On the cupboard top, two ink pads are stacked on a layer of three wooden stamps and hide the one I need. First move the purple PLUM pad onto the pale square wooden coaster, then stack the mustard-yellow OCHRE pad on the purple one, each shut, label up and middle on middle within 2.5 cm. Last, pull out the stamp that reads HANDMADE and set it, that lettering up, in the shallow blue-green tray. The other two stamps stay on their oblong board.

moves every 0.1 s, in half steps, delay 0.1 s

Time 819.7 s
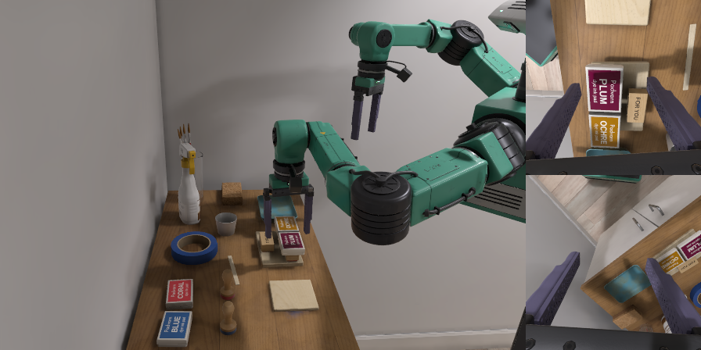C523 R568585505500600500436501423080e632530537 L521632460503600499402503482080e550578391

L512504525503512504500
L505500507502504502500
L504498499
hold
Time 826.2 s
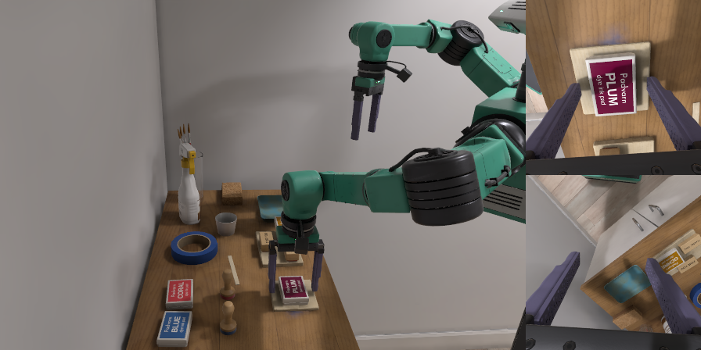C523 R568585504500600500436501423080e632530537 L522647429500600500401500490080e564560374

L502418516
L502424542
L502442568
L499468589
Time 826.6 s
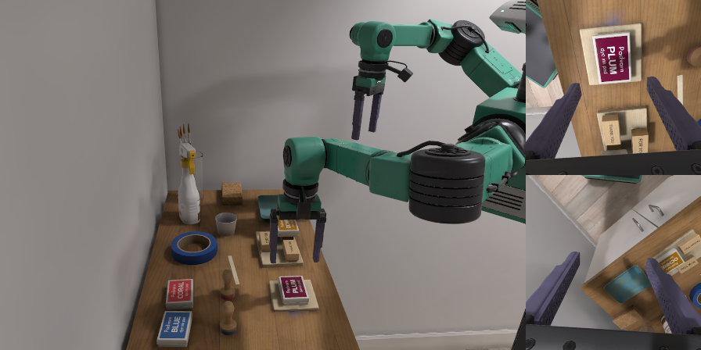C523 R568585504500600500436501423080e632530537 L522632436499600500401499490080e564559373

L498486597
L500496601e444568577
L500500601
L500500601
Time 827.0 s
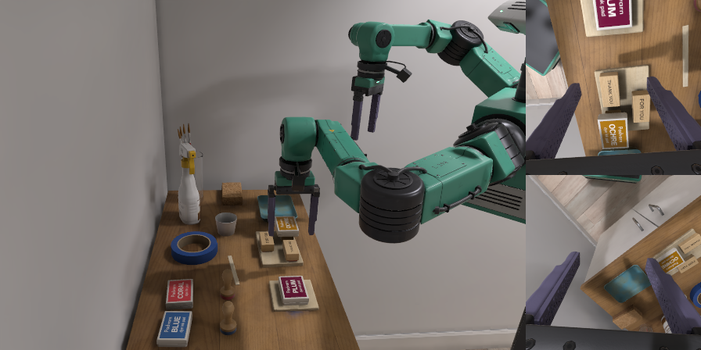C523 R568585504500600500436501423080e632530537 L521629457500600500401500490080e552574387

L502504599
L501508591502502502500
L501512579
L500510559
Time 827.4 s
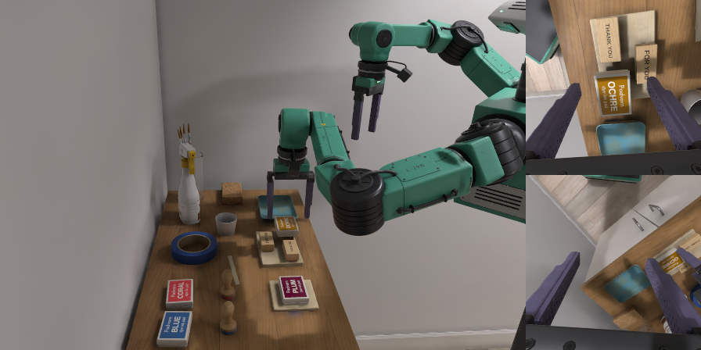C523 R568585505500600500436501423080e633530537 L521631478500600500400500491080e545583406

L501506538
L502502516
L503500504
hold
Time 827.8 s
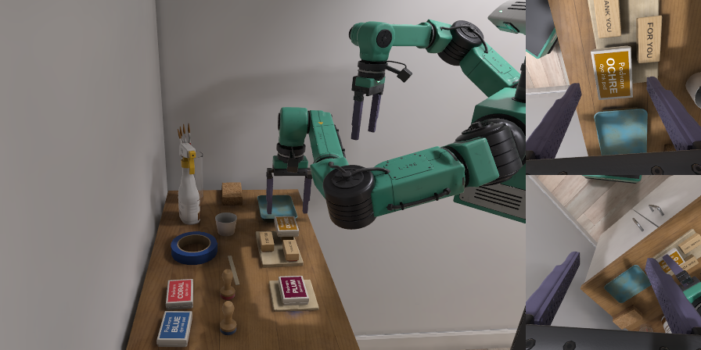C523 R568585505500600500436501423080e632530537 L521632485500600500400500491080e544585415

hold
L502514500
L502528500
L502532498
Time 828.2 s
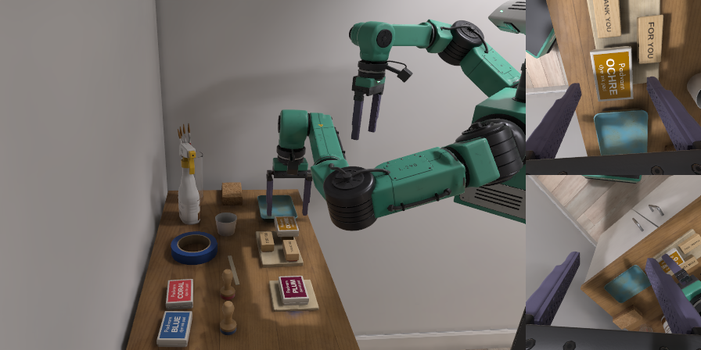C523 R568585505500600500436501423080e633530537 L521634485500600500400500491080e544586415

L502532500
L502528498
L502522500
L502516500
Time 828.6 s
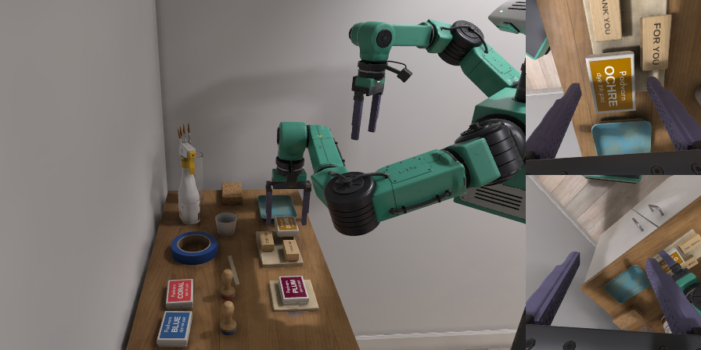C523 R568585504500600500436501423080e632530537 L521641485500600500400500491080e545588414

L502510500
L502504500
hold
L504498499
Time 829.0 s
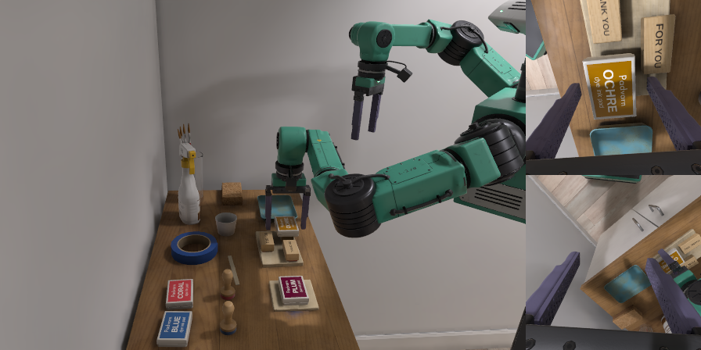C523 R568585504500600500436501423080e632530537 L520644485500600500400500491080e546589414

L504498499498500500460
L502498500498500500460
L502498500500500500460
L502498500500500500490
L502498500500500500490
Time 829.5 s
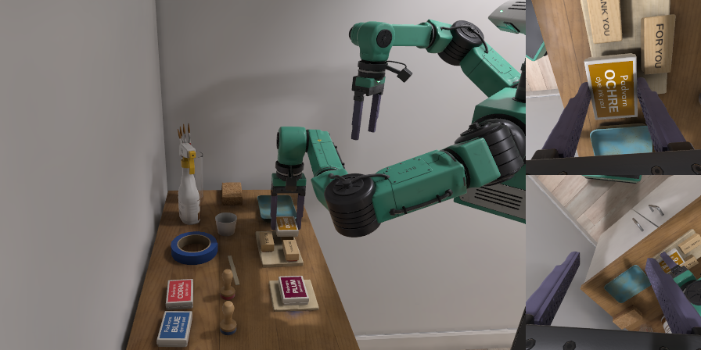C523 R568585505500600500436501423080e632530537 L521644485500600500400500491053e546589415

L504498499500500500490
hold
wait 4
L502478500
L503460492
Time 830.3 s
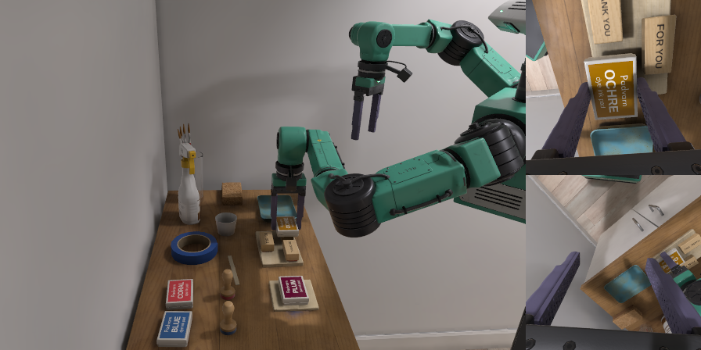C523 R568585504500600500436501423080e632530537 L521643485500600499400500491053e546589415

L503458461
L504466429
L505478408500498500500
L506490400
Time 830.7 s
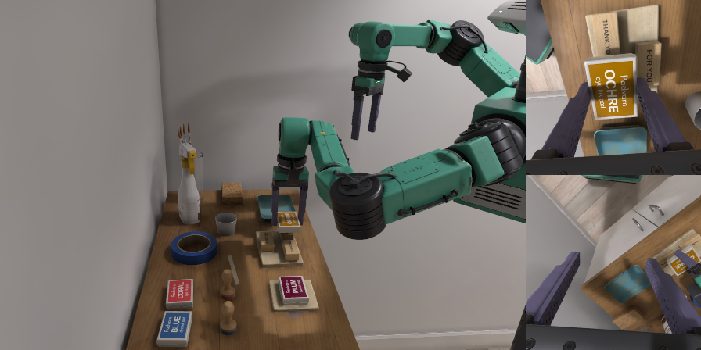C523 R568585505500600500436500423080e633530537 L521635474499600500400499490053e546585407

L506496398
L506498400
L506500400
L506502400
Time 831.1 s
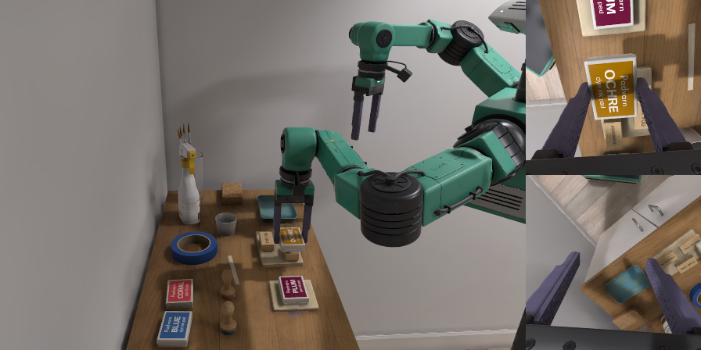C523 R568585504500600500436501423080e632530537 L521635452499600500401499490053e553575387

L507504406
L504506419500498500500
L504506441
L505504463
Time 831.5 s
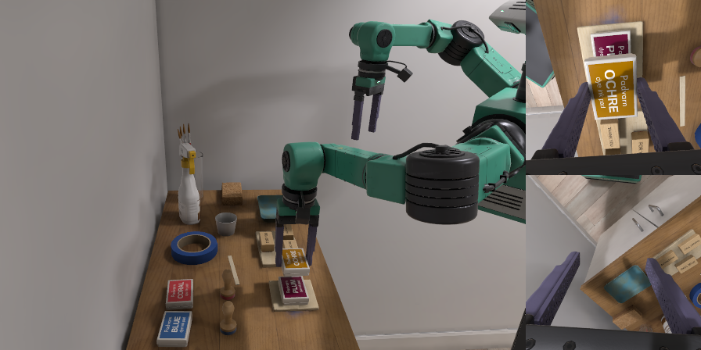C523 R568585504500600500436501423080e632530537 L522636433499600500401500489053e563560374

L503500481
hold
hold
hold
L502510500
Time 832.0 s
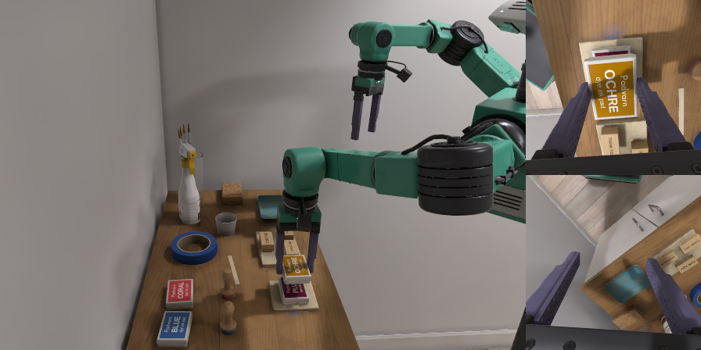C523 R568585505500600500436501423080e632530537 L522637430500600500401500489053e566556372

L502524500
L504526501
L504524501
L504520501
